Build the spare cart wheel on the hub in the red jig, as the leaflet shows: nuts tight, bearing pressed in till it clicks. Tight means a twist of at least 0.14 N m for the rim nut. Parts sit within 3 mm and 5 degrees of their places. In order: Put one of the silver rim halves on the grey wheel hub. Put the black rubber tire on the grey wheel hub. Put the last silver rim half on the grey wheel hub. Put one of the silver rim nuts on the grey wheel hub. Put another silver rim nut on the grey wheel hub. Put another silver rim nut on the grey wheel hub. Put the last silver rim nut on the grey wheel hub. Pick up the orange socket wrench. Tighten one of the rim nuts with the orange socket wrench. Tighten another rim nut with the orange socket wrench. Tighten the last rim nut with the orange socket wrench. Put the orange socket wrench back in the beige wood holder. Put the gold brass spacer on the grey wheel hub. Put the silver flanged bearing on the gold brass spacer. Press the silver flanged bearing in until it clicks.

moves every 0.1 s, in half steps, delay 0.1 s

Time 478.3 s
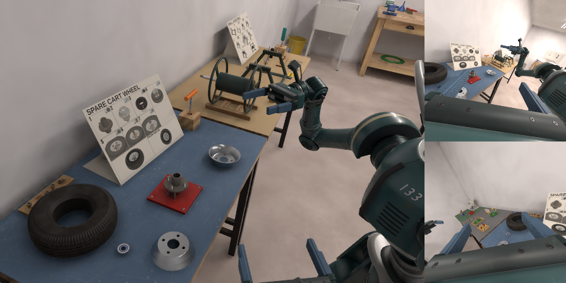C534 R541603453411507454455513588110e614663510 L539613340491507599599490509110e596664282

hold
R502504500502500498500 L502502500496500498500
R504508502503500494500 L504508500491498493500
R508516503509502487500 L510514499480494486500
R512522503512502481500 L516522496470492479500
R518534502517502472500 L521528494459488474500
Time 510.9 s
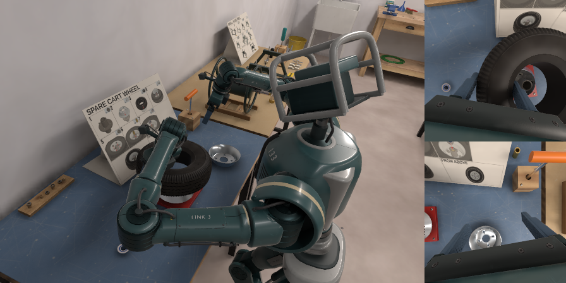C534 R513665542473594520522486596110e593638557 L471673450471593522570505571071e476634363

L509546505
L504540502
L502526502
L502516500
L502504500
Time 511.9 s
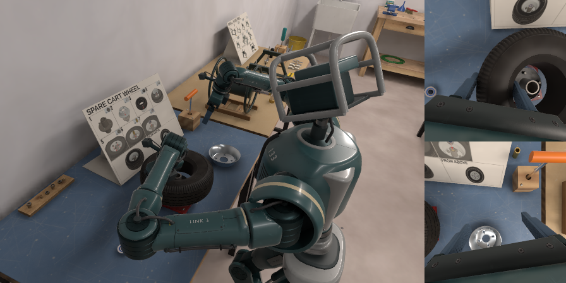C534 R513665542473594520522486596110e593638557 L472685451473593524571503570071e476640363

hold
hold
L502492500
L500490498504500500500
L500492498
L502500498
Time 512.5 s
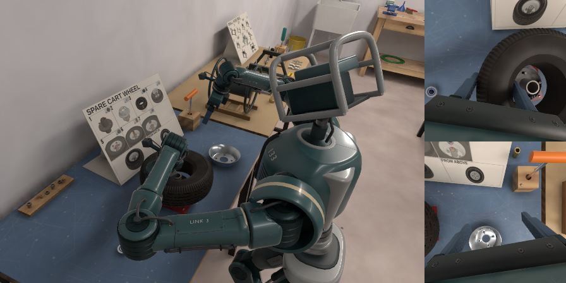C534 R513665542473594520522486596110e593638557 L472685451471593524571504570071e476640363

L504504500506500497500
L502506500
L502504502e502500500
L502506502e502500502
L502504502e502502502
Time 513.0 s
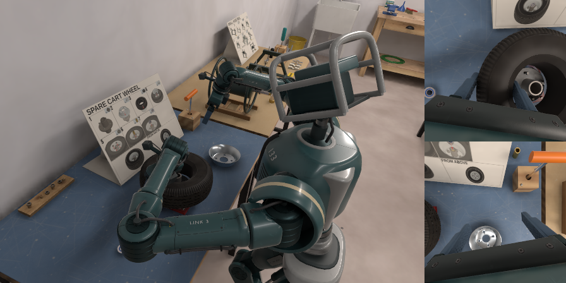C534 R513665542473594520522486596110e593638557 L472687451471593524571504571071e476641362

L502506498e502502500
L502506498e502502500
L502504500e502502500
Re504492502 L502504502e504508500
L502506500e504510500
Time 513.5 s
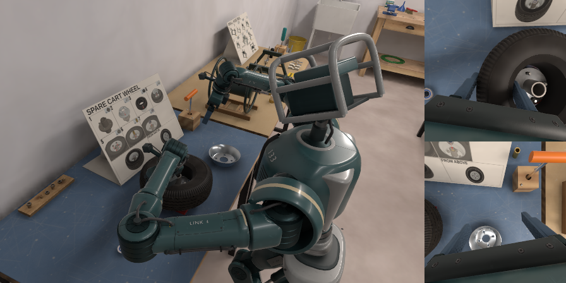C534 R513665542473594520522486596110e593639557 L472690451471593524571504570071e476641362

L502506500e504508500
L504506500e502504500
L502504500
L502504500
L502504498
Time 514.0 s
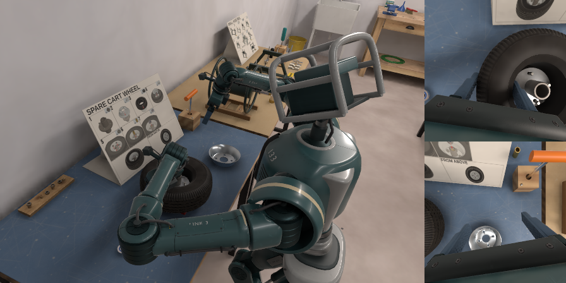C534 R513665543474594520522486596110e593639557 L472692451471592525571503570071e477643362

hold
hold
hold
L504494500
L502496500496500500510
L502496500496500500509
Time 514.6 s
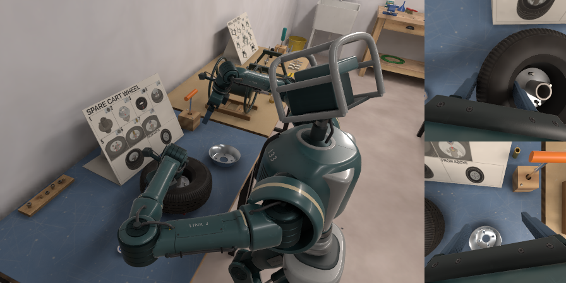C534 R513665542473594520522486596110e593639557 L472693451471592525571503571072e477644362

hold
hold
L500502500
hold
hold
R502502498498502500500 L500494500
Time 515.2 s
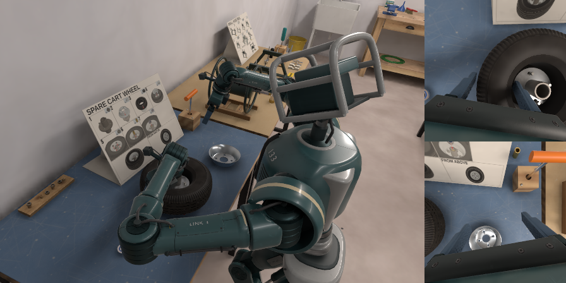C534 R513665542473594520522486596110e593639557 L472692451471592524571504571080e477643363

R506508495498506498500 L500486500
R511514493496510498500 L500472500
R515520488494514497500 L498464496
R520526484489518495500 L493454487
R526532479487522495497 L487450471498498500500
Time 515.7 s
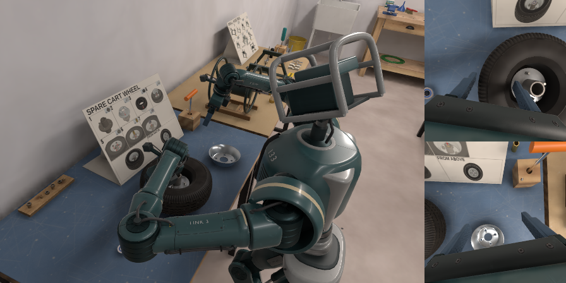C534 R515667541476595519528488595110e594639557 L472688451471593524571504571080e476641362

R532536477485526493500 L479452452496496500500
R536542474485530491491 L471458435494496501500
R537548470485534489500 L463464417494494501500
R539550468485536489491 L460468404492492501500
R539548470487536489500 L457470398492492501500
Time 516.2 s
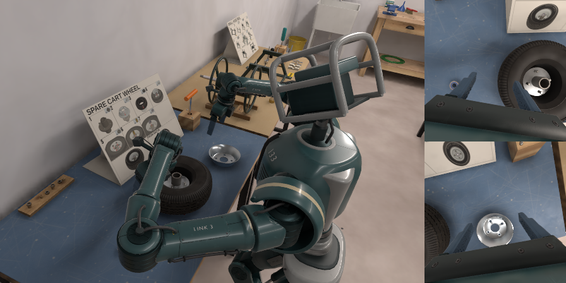C534 R523678535485598511550497586098e598642557 L466676437470593520568507573080e479635351

R537544472489534489491 L457470398492492501500e535482428
R532540475489530489500 L458470400492492501500e537482432
R528534479491526491490 L458470404490492501500e536488438
R522528484493520493500 L463474415492492501500e531494453
R517522486495516494490 L471478429494494501500e527492465
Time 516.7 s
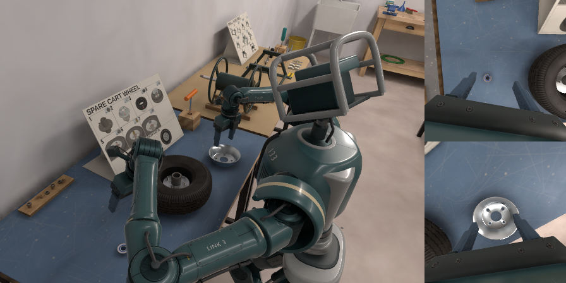C534 R532689528497600504573500568072e601643557 L454668411468594511563512577080e488632332

R513516491495512494500 L479486448496496500500
R509510493 L487490467496498500500
R504504498500504498500 L492496485498498500500
R502500500500502500500 L498498496
R500500500
